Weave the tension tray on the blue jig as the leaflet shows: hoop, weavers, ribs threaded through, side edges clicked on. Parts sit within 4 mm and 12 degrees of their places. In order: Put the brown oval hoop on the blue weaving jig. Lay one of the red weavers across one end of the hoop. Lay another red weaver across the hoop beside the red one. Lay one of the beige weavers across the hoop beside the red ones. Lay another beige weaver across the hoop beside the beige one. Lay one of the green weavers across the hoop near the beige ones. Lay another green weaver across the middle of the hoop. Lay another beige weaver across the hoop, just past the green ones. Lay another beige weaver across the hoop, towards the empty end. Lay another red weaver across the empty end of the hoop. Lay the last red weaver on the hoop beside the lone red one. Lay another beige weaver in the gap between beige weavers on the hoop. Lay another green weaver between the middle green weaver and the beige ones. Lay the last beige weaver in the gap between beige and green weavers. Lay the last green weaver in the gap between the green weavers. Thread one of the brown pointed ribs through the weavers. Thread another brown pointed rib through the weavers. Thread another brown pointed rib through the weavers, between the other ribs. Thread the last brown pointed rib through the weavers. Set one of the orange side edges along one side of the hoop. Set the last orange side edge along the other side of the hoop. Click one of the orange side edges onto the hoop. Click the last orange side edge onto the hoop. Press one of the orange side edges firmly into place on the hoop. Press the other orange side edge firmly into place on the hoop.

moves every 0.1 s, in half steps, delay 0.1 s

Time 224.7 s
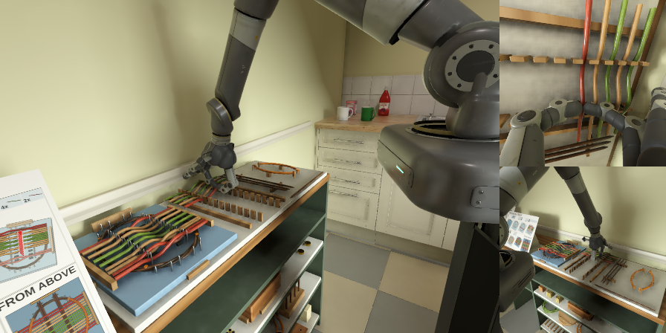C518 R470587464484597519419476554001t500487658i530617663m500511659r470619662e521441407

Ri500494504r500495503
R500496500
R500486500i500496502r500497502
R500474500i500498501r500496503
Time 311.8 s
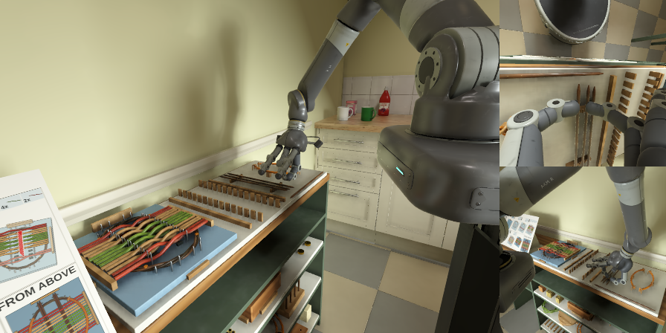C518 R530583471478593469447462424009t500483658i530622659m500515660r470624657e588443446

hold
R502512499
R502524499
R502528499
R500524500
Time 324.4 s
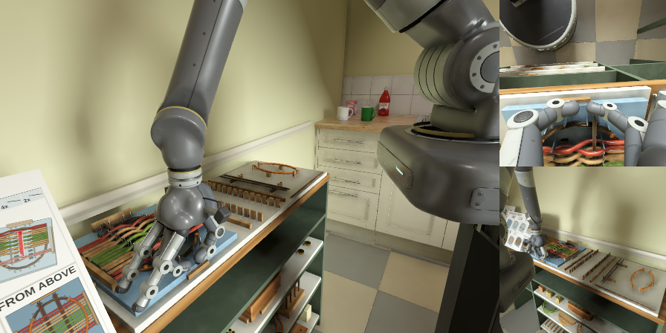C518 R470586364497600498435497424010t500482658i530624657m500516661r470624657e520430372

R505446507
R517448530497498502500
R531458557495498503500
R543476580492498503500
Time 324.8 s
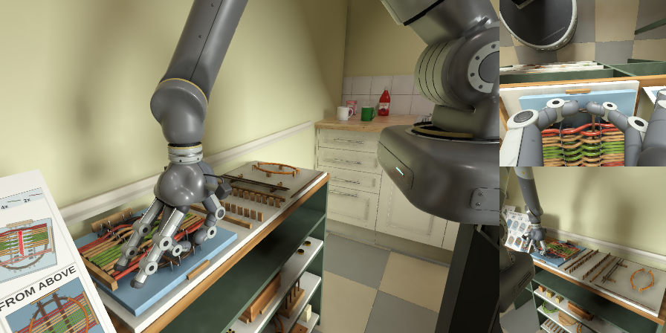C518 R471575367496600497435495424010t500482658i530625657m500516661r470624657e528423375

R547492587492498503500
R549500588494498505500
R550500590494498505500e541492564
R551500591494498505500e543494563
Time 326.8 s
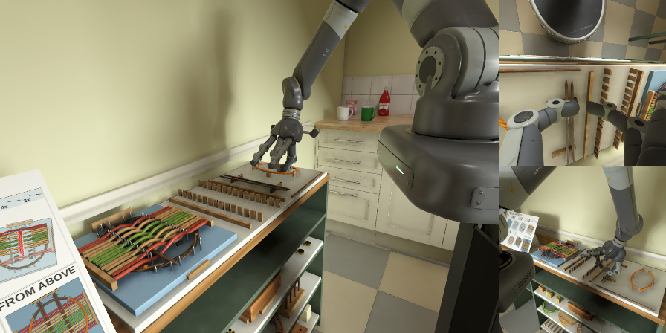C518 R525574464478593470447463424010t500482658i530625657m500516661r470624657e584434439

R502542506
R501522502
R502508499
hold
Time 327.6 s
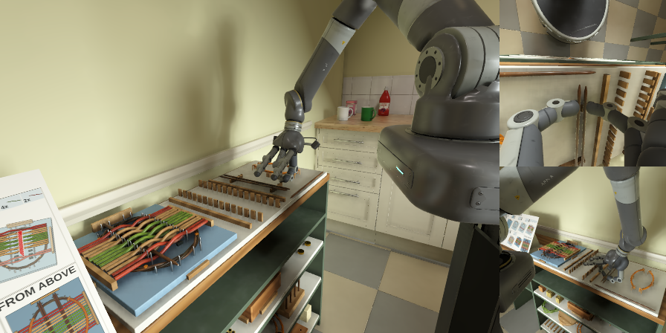C518 R527584467478593469447463424010t500482658i530625657m500516661r470624657e584441445

R499528498
R500524497
R502512499
R500504500
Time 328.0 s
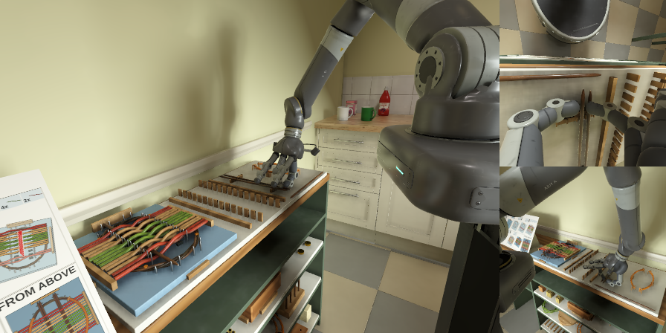C518 R527589467478593469447462424010t500482658i530625657m500516661r470624657e584445448

hold
hold
hold
Rt500505500m500494500
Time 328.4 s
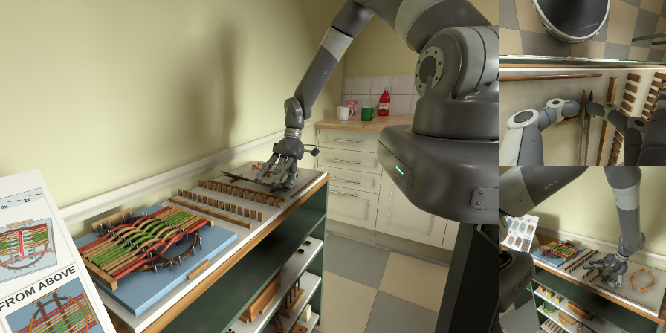C518 R526589467478593469447463424010t500482658i530625657m500516661r470624657e584445448

hold
Rt500505500m500494500
Rt500504500m500495500
Rt500500499m500498498
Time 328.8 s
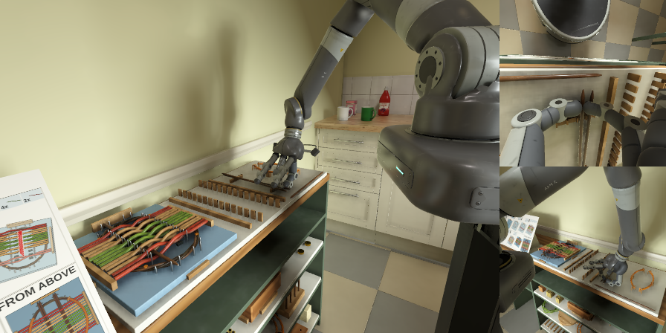C518 R526589467478593469447463424001t500487658i530625657m500511661r470624657e584445448

Rt500501498i500498502m500495496r500497503
Ri500496504m500495496r500495504
Rt500504498i500494505m500493497r500493506
R500496500t500505498i500494505m500492497r500492506
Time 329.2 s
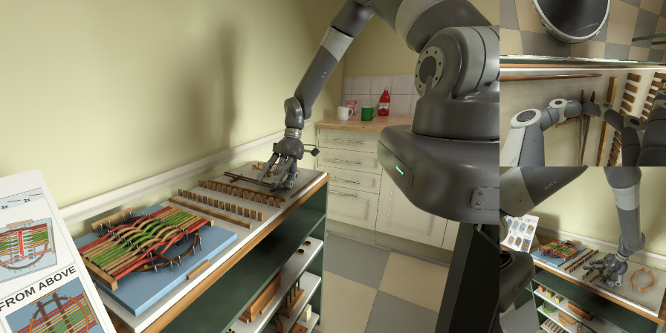C518 R526589467478593469447463424000t500486658i530622660m500509660r470621660e584445448

R500484500i500494504m500492496r500493506
R500470500t500506497i500494505m500491495r500492506e494478485
R500458500i500493505m500490494r500492505e496470478
R497448492t500507496i500493505e502462472
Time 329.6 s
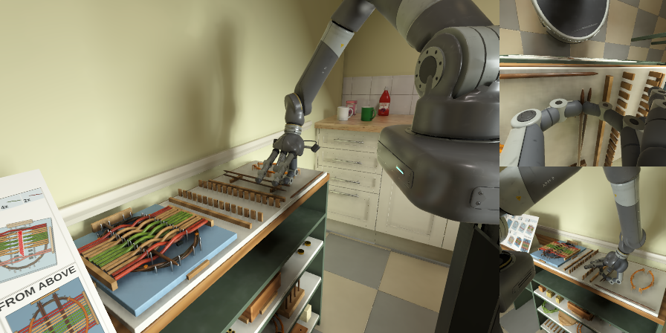C518 R526585467478593469447463424000t500487658i530615665m500509661r470612667e583443446

R491444474500500497500i500496502m500489493r500494503e499454464
R483450453503500498500t500508496i500496503m500488493r500493504e489450457
R473470428505500497500t500508495i500495503m500487492r500493504e477452455
R467488413508500494500i500494504r500493504e467460455
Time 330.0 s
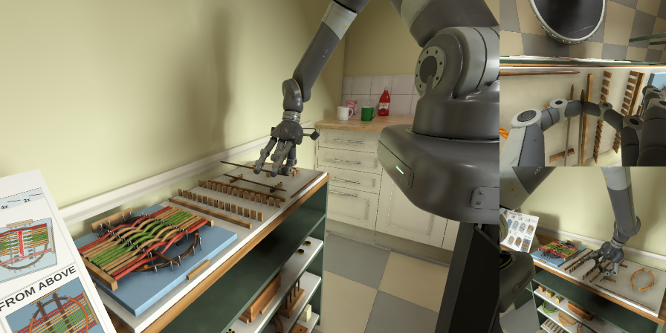C518 R525575461479593471447464423000t500487658i530609669m500509661r470605671e582433438

R465496407508500494500t500509495i500497502m500486492r500494503e460464455
R463498404507500495500i500497502
R463500401507500495500
R463500401508500494500i500499500m500486491r500498501
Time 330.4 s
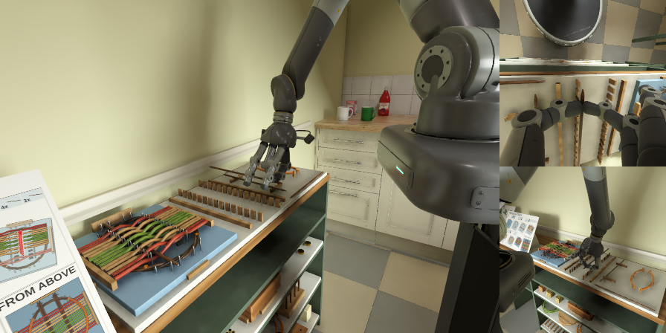C518 R516573438484596477445472421000t500487658i530604673m500509661r470597675e574424428

R463498401508498494500
R463498401508500494500i500499500r500498501
R464500405507500495500i500497502
R468500405507500495500i500496502
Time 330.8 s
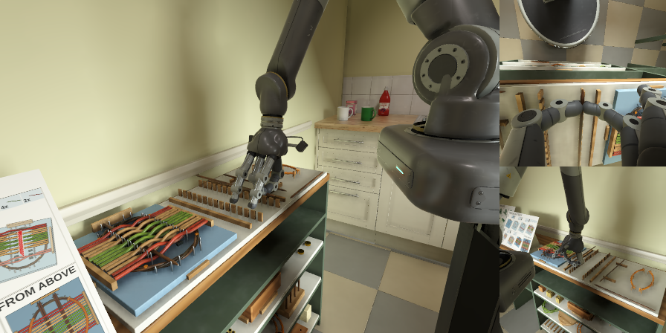C518 R508573417488598484444480420000t500487658i530602673m500509661r470595676e562418415

R476500401508500494500
R487502396508498494500e460488438
R500502394508498494500i500498500e472490444
R513504397508500494500e473490438
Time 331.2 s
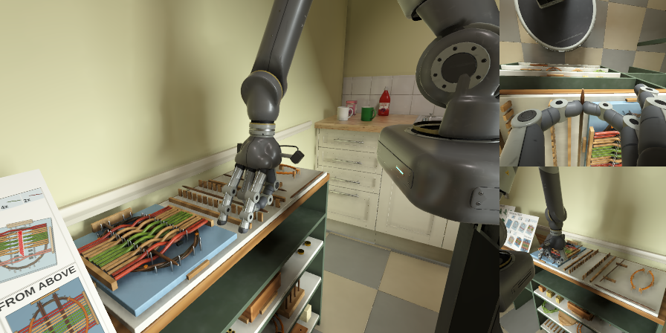C518 R504573394493599490444487418000t500487658i530598675m500509661r470595676e551415401

R520504397508500494500i500497501e474492433
R524506399508500494500e478494432
R527506404507502493500e481496435
R528504409505502494500e482500444
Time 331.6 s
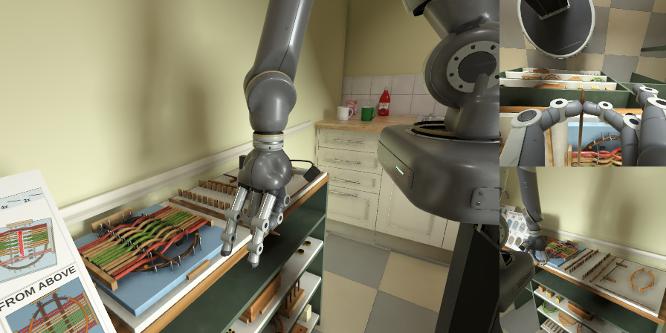C518 R508575372497600497443496418000t500487658i530595676m500509661r470595676e545413385

R529504410507500495500e482502447
R527506414507500495500e482504444
R524510424507500495500e482508441
R519514437504500495500
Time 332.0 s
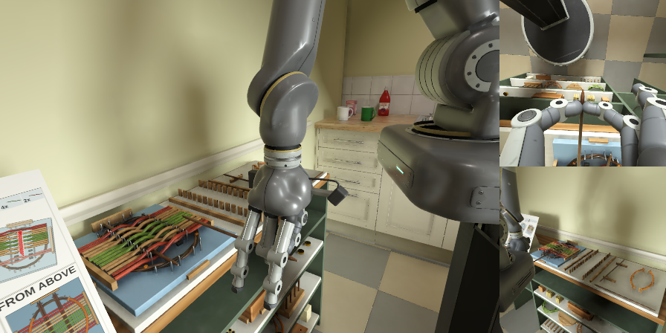C518 R514575355501600501443502418000t500487658i530595676m500509661r470595676e542413372

R510520463
R503524488
R502516499500500500500
hold
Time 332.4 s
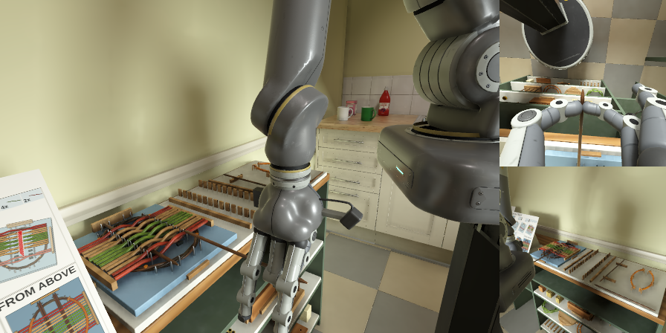C518 R517580346503600504443505418000t500487658i530595676m500509661r470595676e537416364

hold
hold
R500510500
R500522500502500499500
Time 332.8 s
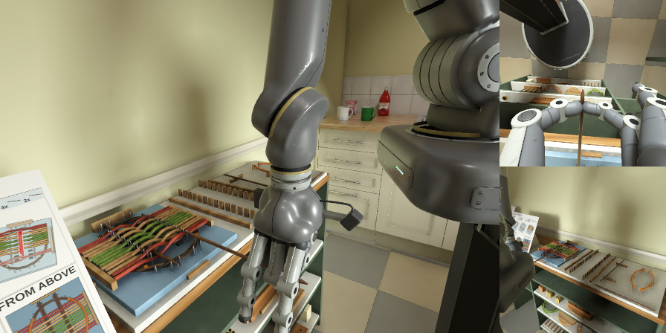C518 R517580346503600504443505418000t500487658i530595676m500509661r470595676e536417363

R498524501
R494518502
R490510507
R485502510
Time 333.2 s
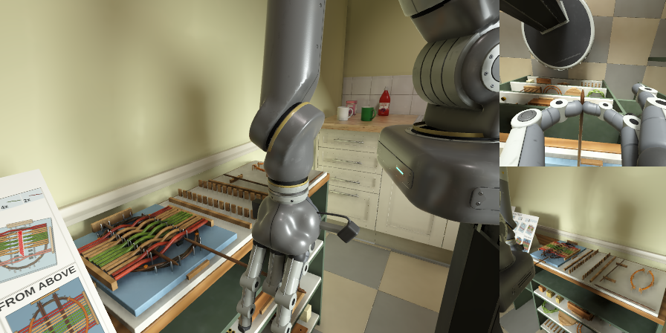C518 R516585346504600505443506418000t500487658i530595676m500509661r470595676e532420360

R482500513
R482500513
R482500513498502501500
R479500515
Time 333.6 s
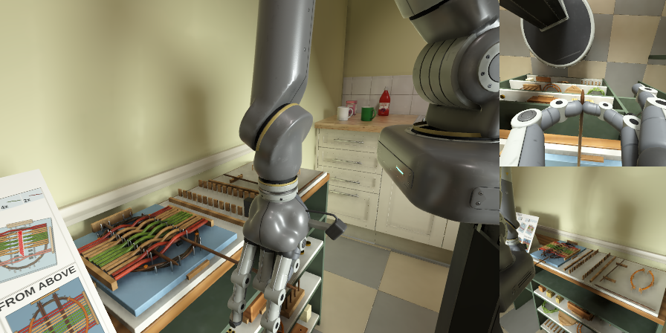C518 R512585349503600504443505418000t500487658i530595676m500509661r470595676e530421362

R477500519493500505500
R472500523490500507500
R469498525490500510500
R467498523488500511500
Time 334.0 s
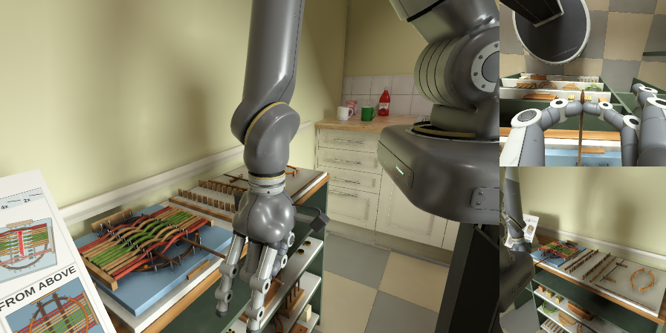C518 R506585353500600499443499418000t500487658i530595676m500509661r470595676e529421369

R467498523487500509500
R467500526489500508500
R465500527492500506500
R466500524495500503500
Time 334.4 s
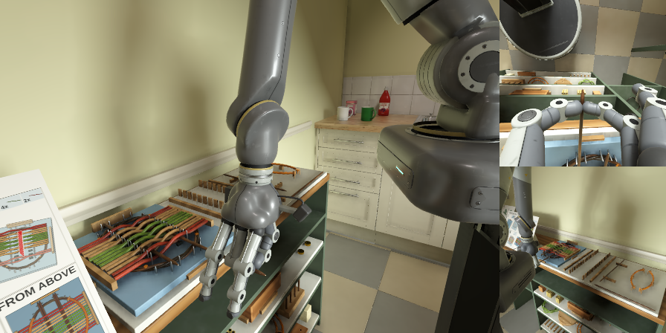C518 R499585359493599490444488418000t500487658i530595676m500509661r470595676e530422381

R464500526
R463500527498502501500
R464500526
R464500526
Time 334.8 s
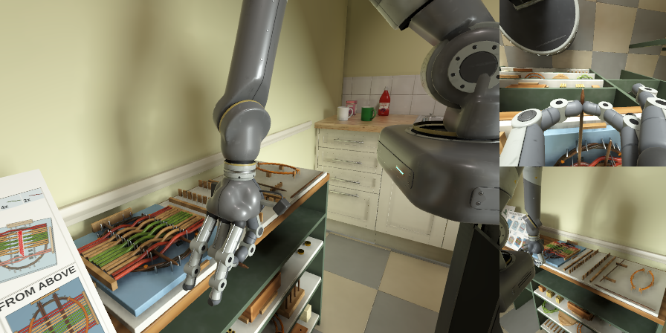C518 R492585363492599489443486419000t500487658i530595676m500509661r470595676e529425391

R464500526
R464500526
R464498526
R464500526
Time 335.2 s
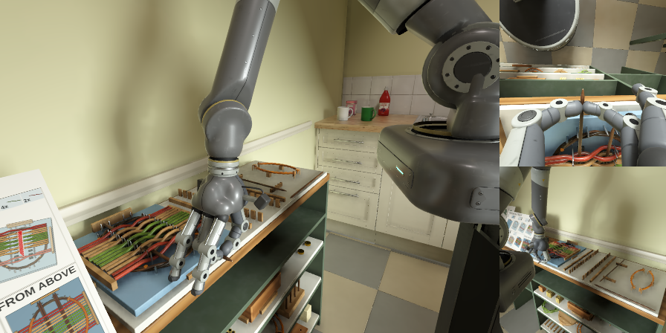C518 R483585370492599489443486419000t500487658i530595676m500509661r470595676e529429398

R467500523
R474500519
R485500510
R495500503
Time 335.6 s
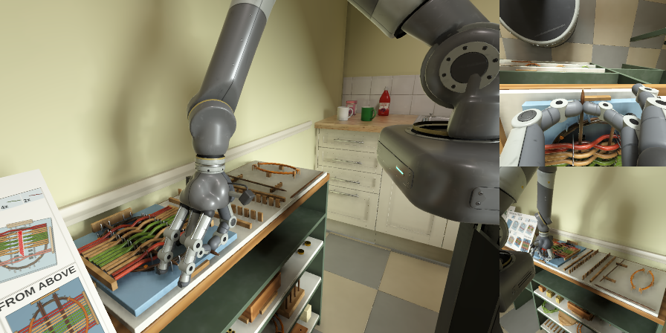C518 R476585374492599489443486419000t500487658i530595676m500509661r470595676e528432403

hold
hold
Rt500506496m500489493
Rt500502499m500496498
Rt500499500m500501500
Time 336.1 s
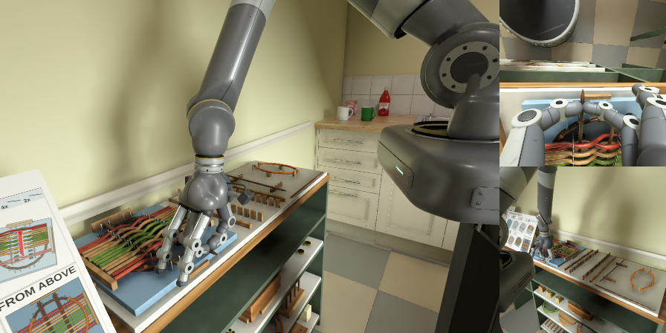C518 R476585374492599489443486419000t500487658i530595676m500509661r470595676e528432404

Rt500498500m500502500
Rt500496500m500504500
Rt500495500m500505500
Rt500497500i500514492m500505500r500515492
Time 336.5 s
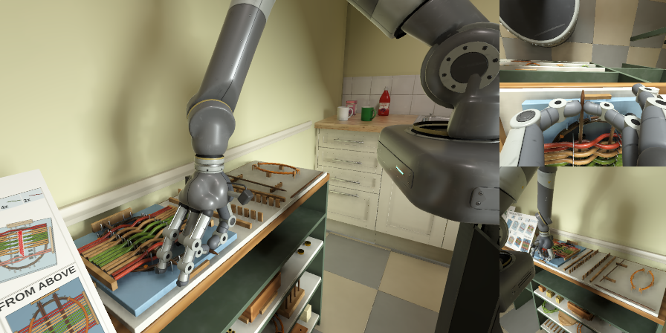C518 R476585374492599489443486419004t500485658i530595676m500512661r470595676e528432404

Ri500520489r500520489
Ri500520488m500501499r500520488
Ri500516489r500515489
Ri500511492r500510491
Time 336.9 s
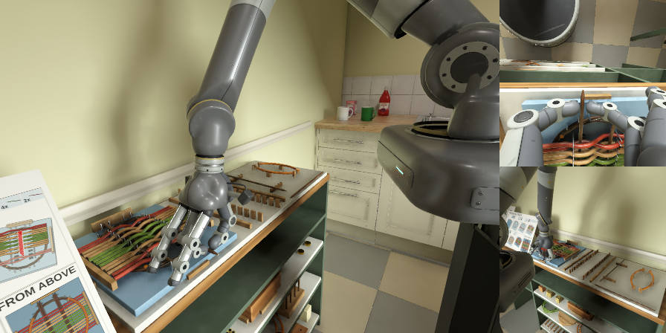C518 R476585374492599489443486419009t500483658i530615665m500515660r470615665e528432404

Ri500507494r500507494
R502498499i500503497
R506492498i500502498r500503498
R513484493i500503497
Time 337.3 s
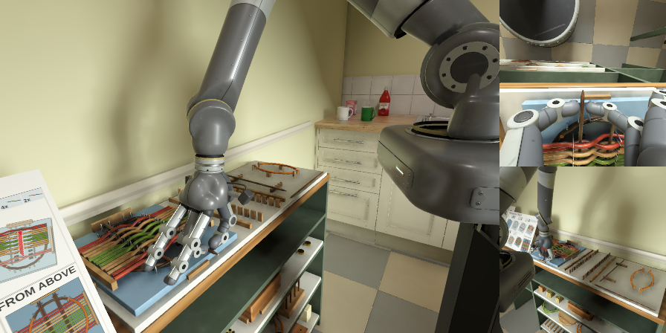C518 R476585374492599489443486419009t500483658i530620661m500515660r470624657e528432404

R526488481
R539496469i500505496
R538504463500498500500
R528510463
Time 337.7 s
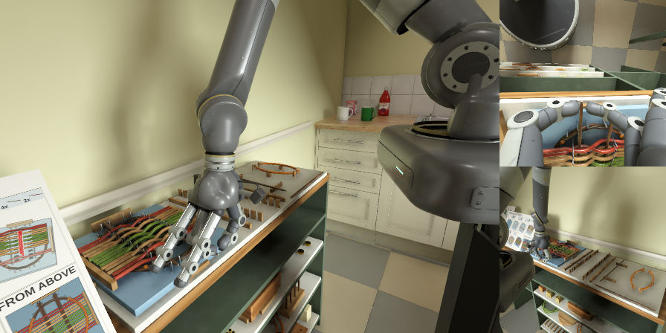C518 R482583370492599489443486419009t500483658i530621661m500515660r470625657e530428400

R509516464i500501499
R492518469
R481512487
R479504508
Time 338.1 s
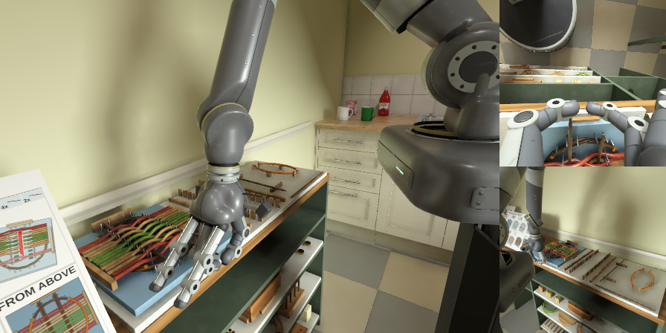C518 R484586362492599489444486419009t500483658i530625657m500515660r470625657e526429393

R477500516
R477500516
R476500515
R477500516
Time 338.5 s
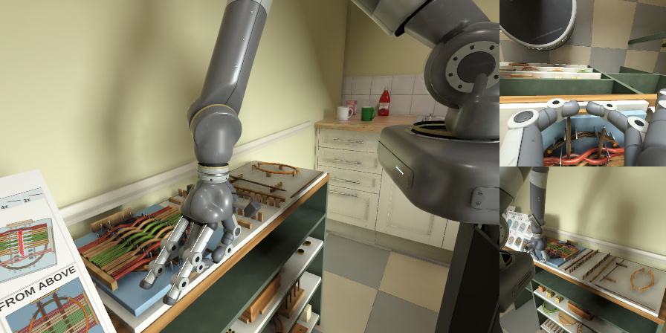C518 R478587365492599489444486419009t500483658i530625657m500515660r470625657e525431396

R477500519
R477500516
R480500514
R487498509
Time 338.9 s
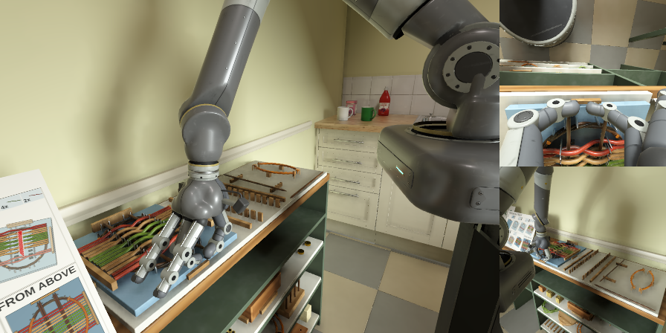C518 R473587369492599489444486419009t500483658i530625657m500515660r470625657e525433400

R492498506
R498500501
R507498495
R510496493
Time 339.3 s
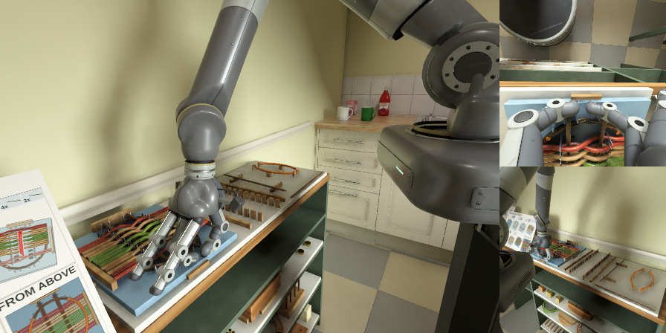C518 R472587370492599489444486419009t500483658i530625657m500515660r470625657e524434401

R508498494
hold
hold
hold
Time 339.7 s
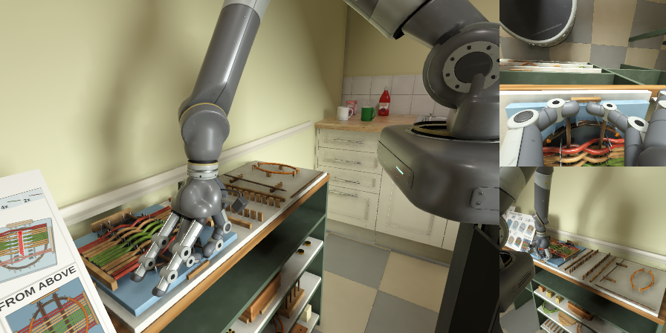C518 R474586369492599489444486419009t500483658i530625657m500515660r470625657e525433400

R500484500
R500468500
R501454502
R504446509
